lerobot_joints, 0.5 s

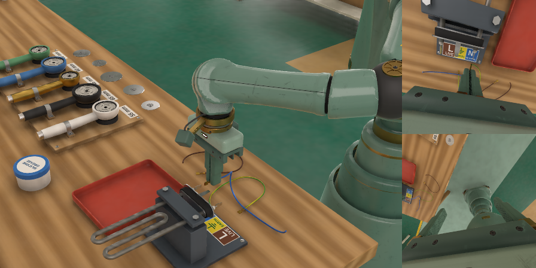R joints 130 0 -93 80 -95 114 -138, 406 66 393, 0 0 -100, 0 -100 0, 110. L joints 35 76 -33 92 -135 104 25, 420 520 98, 0 0 -100, 75 -67 0, 3. Torso joints 325. Camera 281 1353 753, 16 -82 -55, -98 -20 1
{"right_j1.pos": 129.7, "right_j2.pos": -0.1, "right_j3.pos": -92.9, "right_j4.pos": 79.7, "right_j5.pos": -95.2, "right_j6.pos": 113.9, "right_j7.pos": -137.7, "right_grip.pos": 100, "left_j1.pos": 35.5, "left_j2.pos": 75.6, "left_j3.pos": -33.3, "left_j4.pos": 91.7, "left_j5.pos": -135.3, "left_j6.pos": 103.7, "left_j7.pos": 25.3, "left_grip.pos": 2, "t1.pos": 325.4}

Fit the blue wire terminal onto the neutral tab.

{"right_j1.pos": 129.7, "right_j2.pos": -0.1, "right_j3.pos": -92.9, "right_j4.pos": 79.7, "right_j5.pos": -95.2, "right_j6.pos": 113.9, "right_j7.pos": -137.7, "right_grip.pos": 100, "left_j1.pos": 37.3, "left_j2.pos": 74.5, "left_j3.pos": -34.0, "left_j4.pos": 89.0, "left_j5.pos": -136.4, "left_j6.pos": 104.5, "left_j7.pos": 23.1, "left_grip.pos": 0, "t1.pos": 325.4}
